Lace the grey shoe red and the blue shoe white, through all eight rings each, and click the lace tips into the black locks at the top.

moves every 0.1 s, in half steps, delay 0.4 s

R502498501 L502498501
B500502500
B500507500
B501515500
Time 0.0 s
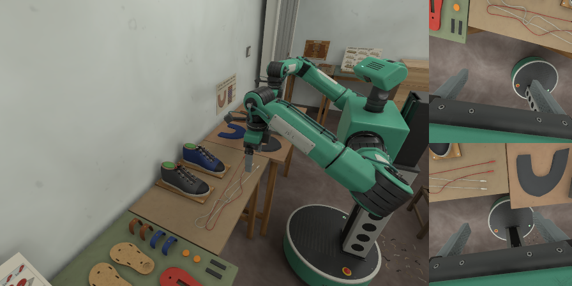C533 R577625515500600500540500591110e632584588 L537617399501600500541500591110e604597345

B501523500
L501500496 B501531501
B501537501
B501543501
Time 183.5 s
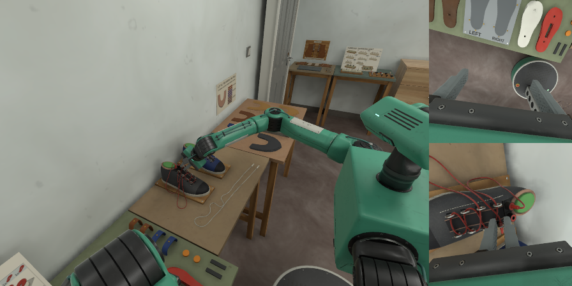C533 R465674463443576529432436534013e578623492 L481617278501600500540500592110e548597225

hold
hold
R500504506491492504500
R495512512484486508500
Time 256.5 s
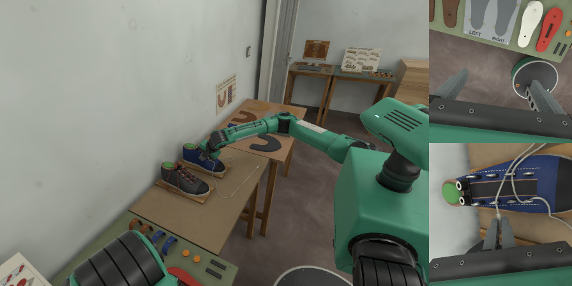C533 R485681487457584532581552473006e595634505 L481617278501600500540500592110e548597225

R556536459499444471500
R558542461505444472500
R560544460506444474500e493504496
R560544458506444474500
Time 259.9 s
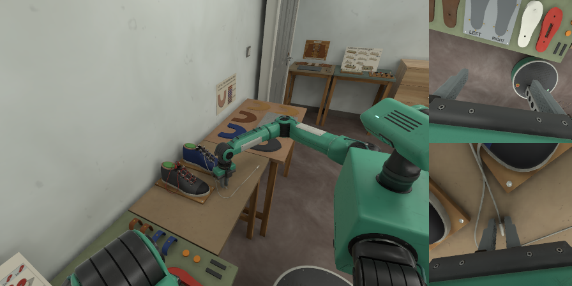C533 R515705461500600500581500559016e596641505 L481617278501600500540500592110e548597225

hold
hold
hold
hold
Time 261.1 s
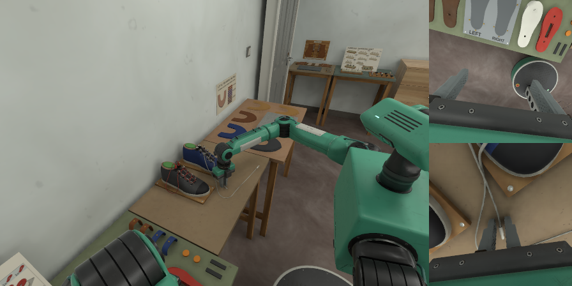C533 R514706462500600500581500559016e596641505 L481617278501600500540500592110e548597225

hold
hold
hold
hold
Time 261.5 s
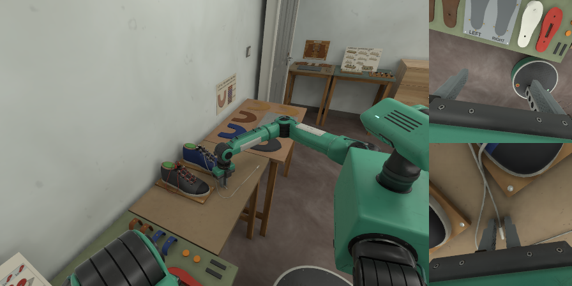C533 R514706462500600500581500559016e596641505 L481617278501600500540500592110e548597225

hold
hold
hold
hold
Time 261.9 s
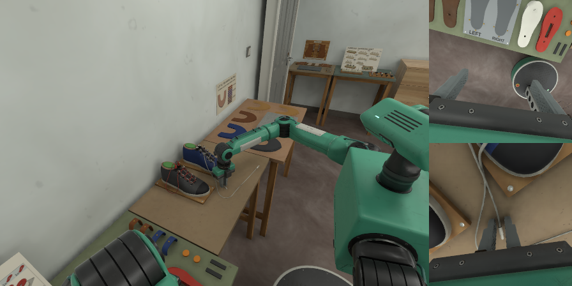C533 R514706462500600500581500559016e596641505 L481617278501600500540500592110e548597225

hold
hold
hold
hold
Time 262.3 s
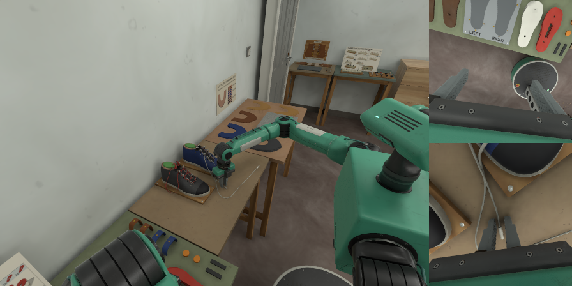C533 R514706462500600500581500559016e596641505 L481617278501600500540500592110e548597225

hold
hold
hold
hold
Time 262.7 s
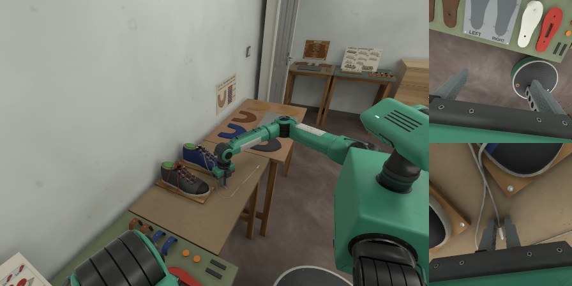C533 R514706462500600500581500559016e596641505 L481617278501600500540500592110e548597225

hold
hold
hold
R502500501500500500484
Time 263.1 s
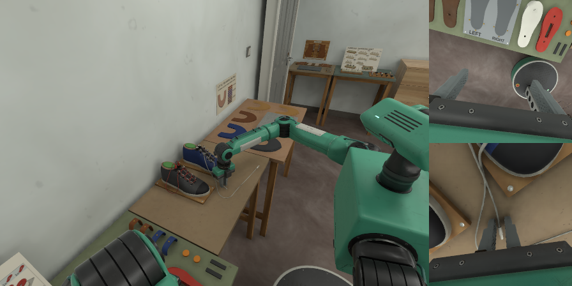C533 R514706462500600500581500559016e596641505 L481617278501600500540500592110e548597225

hold
hold
R502500500
R503492497
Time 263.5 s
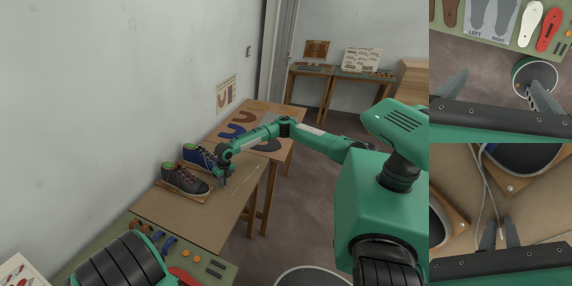C533 R514706462500600500581500559016e596641505 L481617278501600500540500592110e548597225

R507474494
R514458480498494500500
R525456451500484500500
R532464422500474500500e484482492
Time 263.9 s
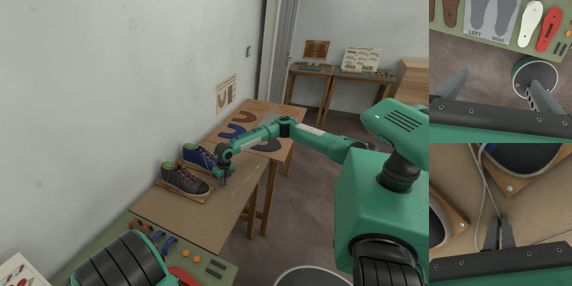C533 R514705461500600500581500559006e596641505 L481617278501600500540500592110e548597225

R538472398500464500500
R542478386500460500500
R545480384500460500500
R544480388500460500500
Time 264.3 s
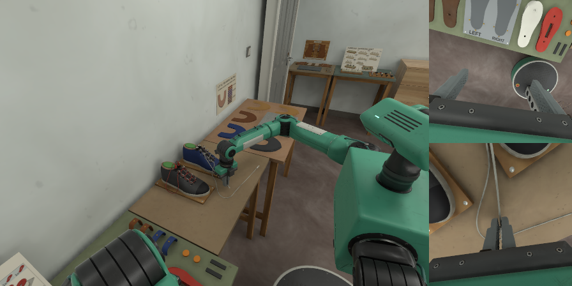C533 R519697451500600500574500567006e595638504 L481617278501600500540500592110e548597225

R542480395500462500500e451490463
R529478418500462500500e455488462
R500468467502458501500e474482478
R470462522505460503500e493474496
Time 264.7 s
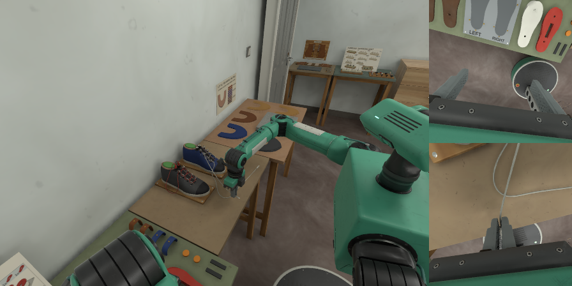C533 R527693427499600500550500586006e586636498 L481617278501600500540500592110e548597225

R452458562507464502500
R440456583509466504500
R438456590510466506500
R438458592510466506500
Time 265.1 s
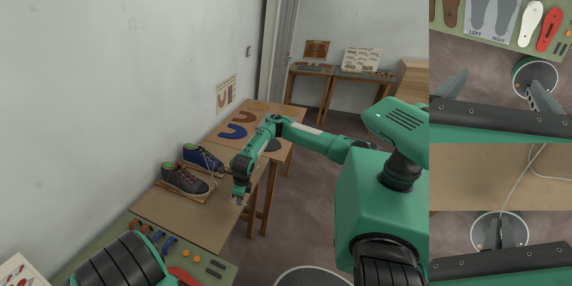C533 R528687418498600502522498597006e580632494 L481617278501600500540500592110e548597225

R440458589509466504500e510472506
R438456592510466506500
R440456589510466506500
R442458591510466506500
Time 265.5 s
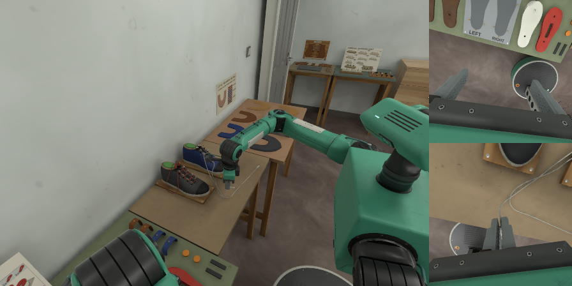C533 R514678437495600508497492600006e584627497 L481617278501600500540500592110e548597225

R442462589510464508500
R442466589511462512500e504482501
R445474586515458517500
R452484582517452525500
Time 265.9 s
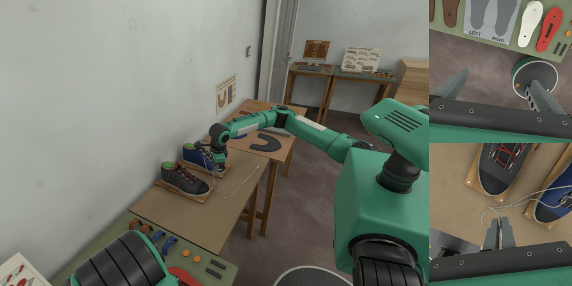C533 R500669456489599512472485595006e585622498 L481617278501600500540500592110e548597225

R460500578518448532500
R469514572517446537500
R482522566514448538500
R495524561511452536500e575540543
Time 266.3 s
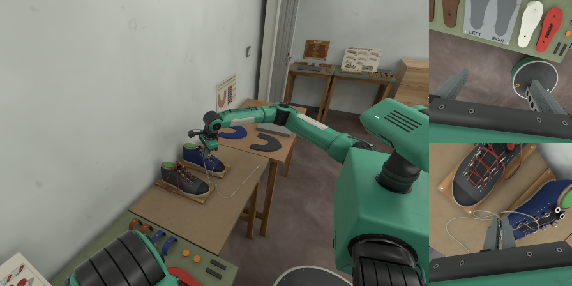C533 R488663475474595516446472580006e589620500 L481617278501600500540500592110e548597225

R505526554506458533500
R510522547503464530500
R510520541501472522500
R509514529502480516500
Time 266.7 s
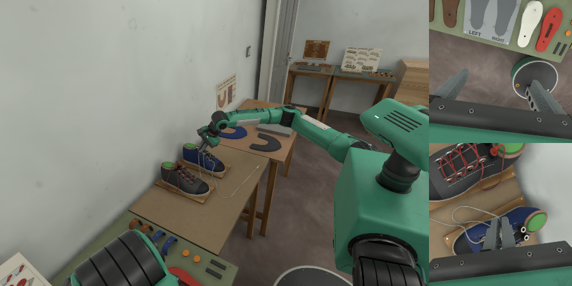C533 R483668489445583509431449551006e602628509 L481617278501600500540500592110e548597225

R505506513
hold
hold
hold
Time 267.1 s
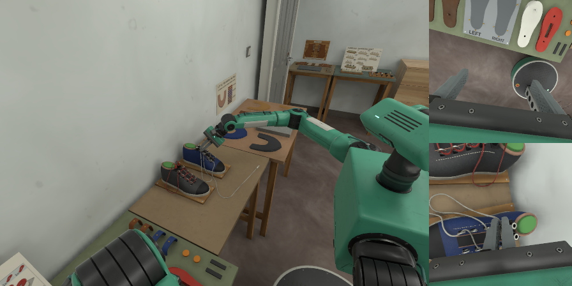C533 R485672498431572497431436535006e614635514 L481617278501600500540500592110e548597225

hold
hold
R502500501500498500500
R501502504502496501500
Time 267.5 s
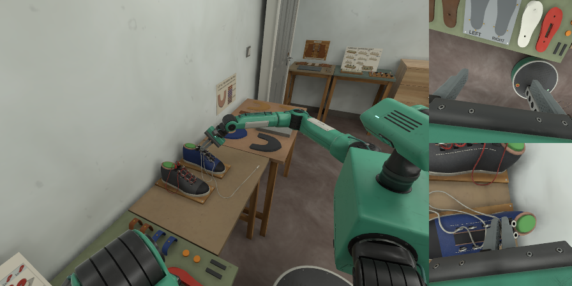C533 R485672498431572497432436534006e615636514 L481617278501600500540500592110e548597225

R501504504504496501500
R501504506504496501500
R501502506504496501500
R501502506504496501500
R502502508504496499500
R502502510
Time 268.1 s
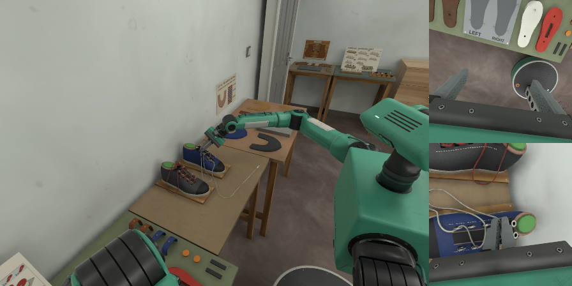C533 R485673499430572496431435531006e615636514 L481617278501600500540500592110e548597225

R504500509
R504500509
R504502509
R504502509
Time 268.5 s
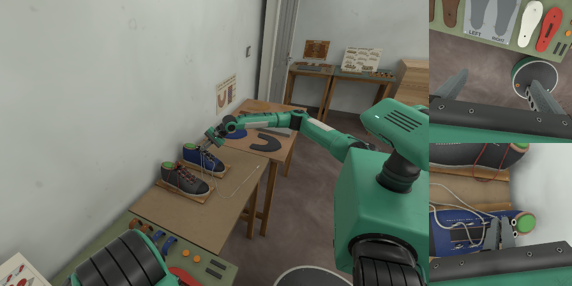C533 R484674500431572496430434527006e615636514 L481617278501600500540500592110e548597225

R504502507
R504500507
R503498505
R505496505
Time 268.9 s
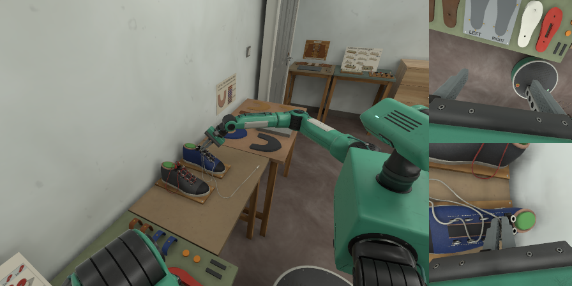C533 R485675502431572496430434527006e615637514 L481617278501600500540500592110e548597225

hold
R505498505
R505500505
R504500507
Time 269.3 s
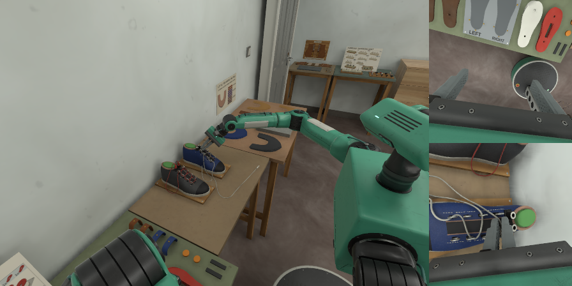C533 R485675504431572496430434527006e616637514 L481617278501600500540500592110e548597225

R504502507507506496500
R501504506516516492500
R500502502520520491500
R499502504522522488500
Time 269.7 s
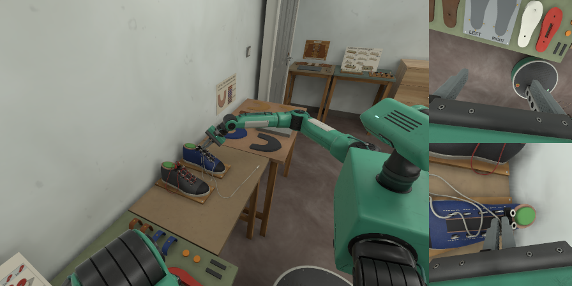C533 R486675505431572496430434527006e616637515 L481617278501600500540500592110e548597225

R501504506522520488500e462476487
R501502506520518491500
R503500503513512495500
R502500501505506497500
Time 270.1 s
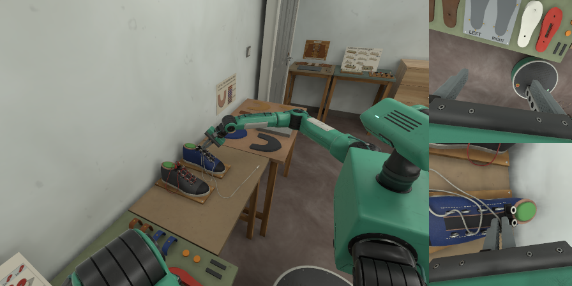C533 R486676506435575512429435528006e612634513 L481617278501600500540500592110e548597225

hold
hold
R502498501500500500510
R502498501500500500506
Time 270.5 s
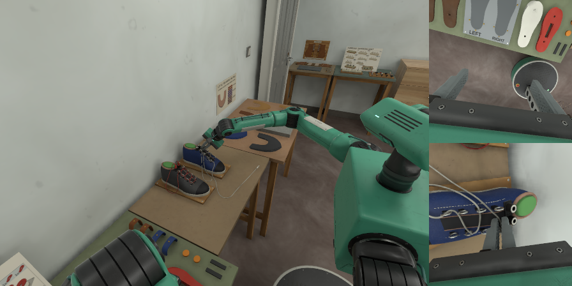C533 R485677507442576529429436528006e608631511 L481617278501600500540500592110e548597225

hold
R508492498497504503500
R515482494495508503500
R519480501495508503500
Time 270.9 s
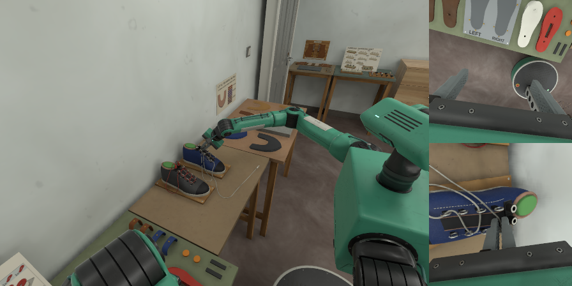C533 R485677507443577529428436528014e607631511 L481617278501600500540500592110e548597225

R520484516494504501500
R518492524496502501500
R517498525
R510500516
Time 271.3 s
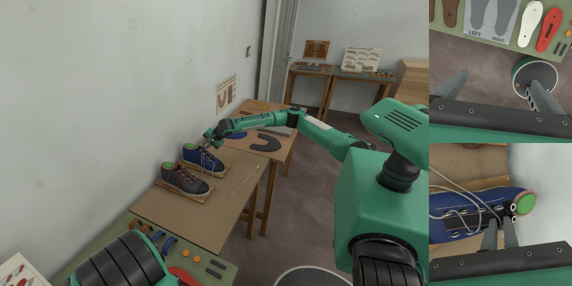C533 R487674506442576529431435532012e610630512 L481617278501600500540500592110e548597225

hold
hold
R499506504497496503500
R494516510493492504500
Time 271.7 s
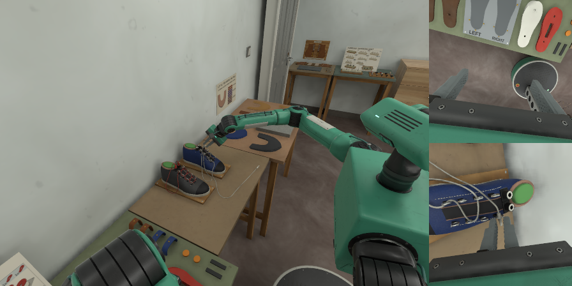C533 R490673511442577528432436535012e613631514 L481617278501600500540500592110e548597225

R493518512493494504500
R491514506
R494506501
hold
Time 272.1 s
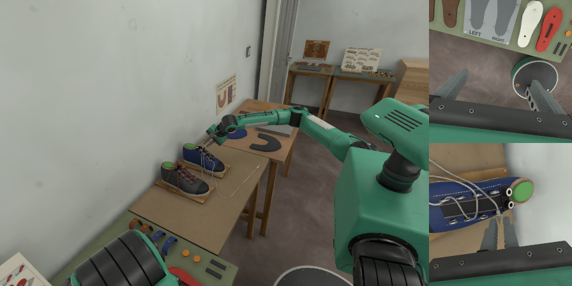C533 R490674512441576526432436534012e614632514 L481617278501600500540500592110e548597225

R502498500
hold
R502500501500498500488
hold
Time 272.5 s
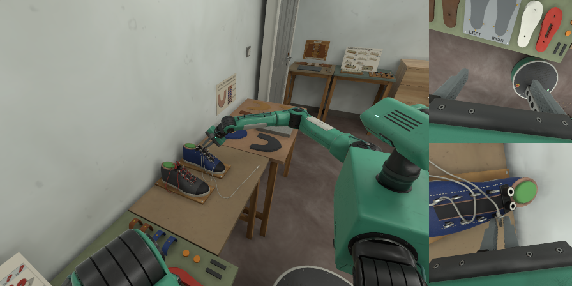C533 R488677513440576523432436535012e613633514 L481617278501600500540500592110e548597225

hold
hold
R504498501
R509498512
R517496525500500498500
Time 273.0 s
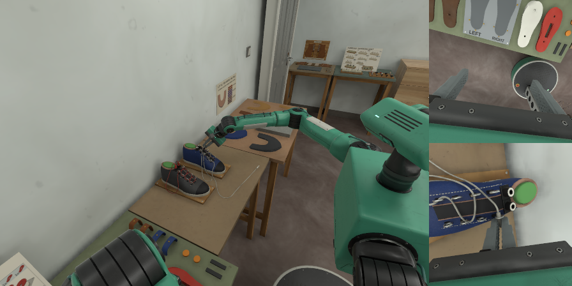C533 R488677513440576522431436534006e613633514 L481617278501600500540500592110e548597225

R533494531497498486500
R550490529494494475500
R571494521491490463500
R590502513491488455500
R601520499492484461500e529486509 Le497498503
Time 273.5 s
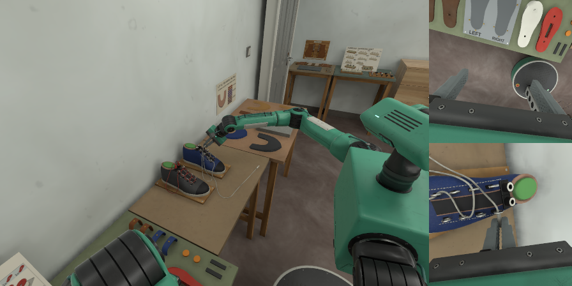C533 R490677517441578522430437534006e615633514 L481617278501600500540500592110e548597225

R605536490493484471500e549494513
R608542487494484475500
R608544485494484477500
R608544485494484477500
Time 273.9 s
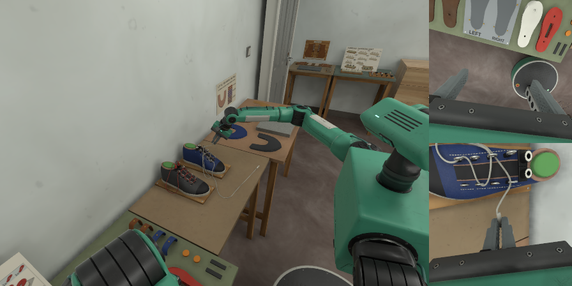C533 R506677521464592513413461531006e621629516 L481617278501600500540500592110e548597225

R608546485496484474500
R608544485496484476500
R603544491495484479500e552506503
R581542519496488483500e537504501
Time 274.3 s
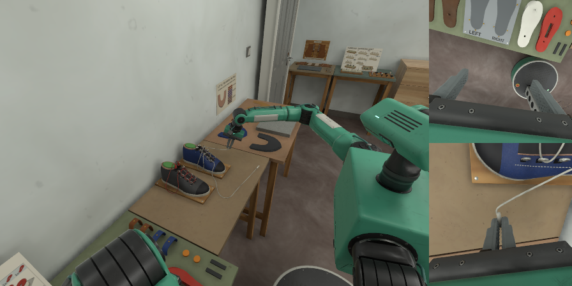C533 R529687518480598506405479522006e635631519 L481617278501600500540500592110e548597225

R553536548497492488500e523504500
R531530565
R514522563
R505516528
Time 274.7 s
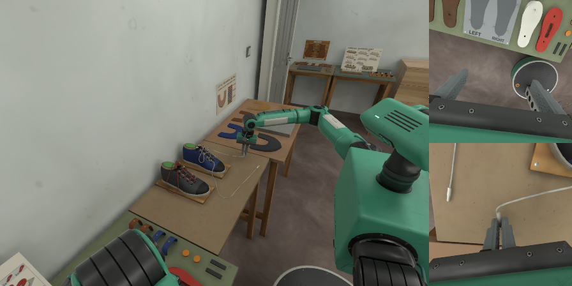C533 R551696516496600501401496510006e647632520 L481617278501600500540500592110e548597225

R500514490
R498514476
R500514477
R501508487
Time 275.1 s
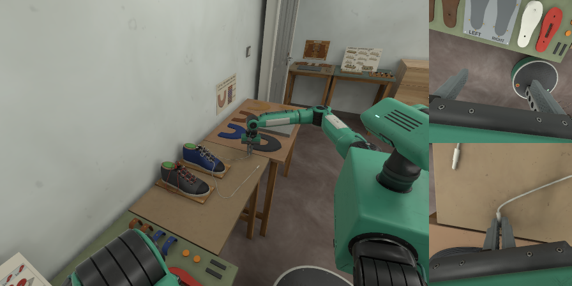C533 R557702529500600499400500508006e648634520 L481617279501600500540500592110e548597225

R501502496
hold
hold
hold
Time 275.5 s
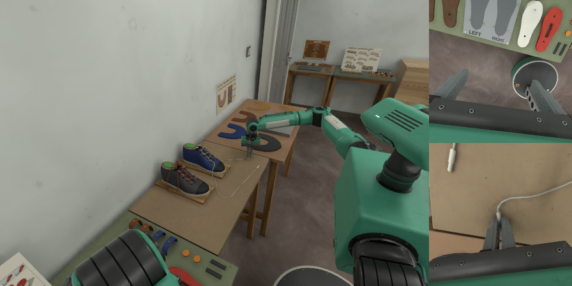C533 R556706524500600500400500508006e648635520 L481617278501600500540500592110e548597225

R502498500500500500510
hold
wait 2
R502496500506500500500
R501492498518500498500
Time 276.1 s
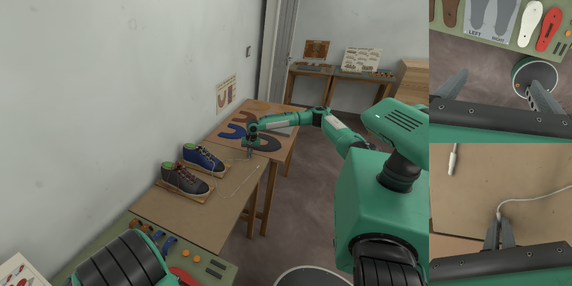C533 R556706524500600500400500508016e648635520 L481617278501600500540500592110e548597225

R501490496532500496500
R500492494549500496500
R502494491557500496500
R501492489559502496500e456494499
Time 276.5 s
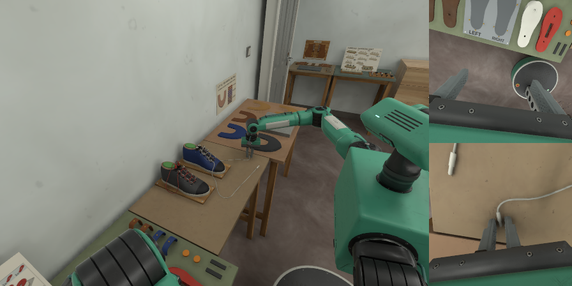C533 R556705524500600504400500508016e648634520 L481617278501600500540500592110e548597225

R500492492560502493500e446498497
R500492492560500493500
R502496491552500495500
R502496493543500498500
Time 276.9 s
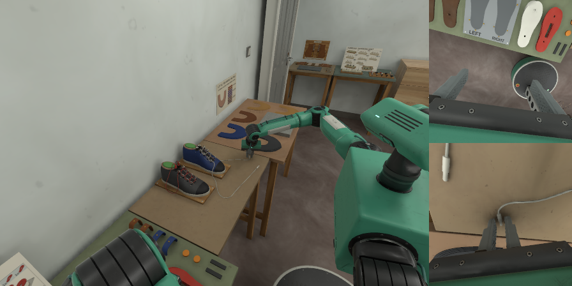C533 R556704523503592539400500508016e642634520 L481617278501600500540500592110e548597225

R501496496529500499500
R501498498512500499500
hold
hold
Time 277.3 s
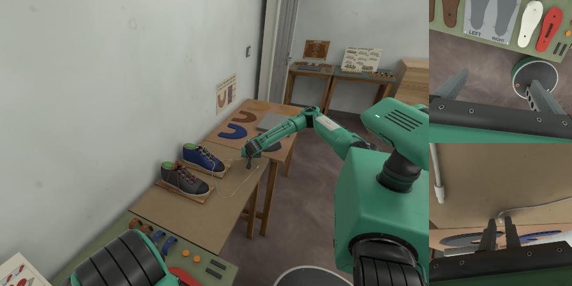C533 R556702521506569573400500508016e632636518 L481617278501600500540500592110e548597225

hold
R501500504500502500500
R502504508
R503506505
R503506503
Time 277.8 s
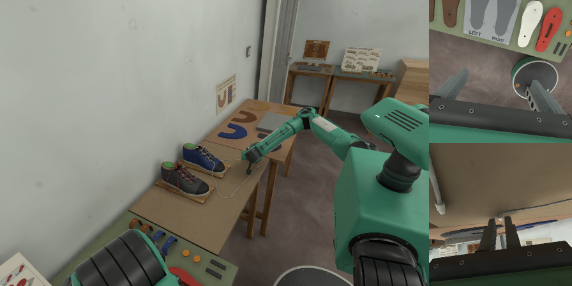C533 R556702520506562578400499508016e630636518 L481617278501600500540500592110e548597225

R502504501
R502498500
hold
hold
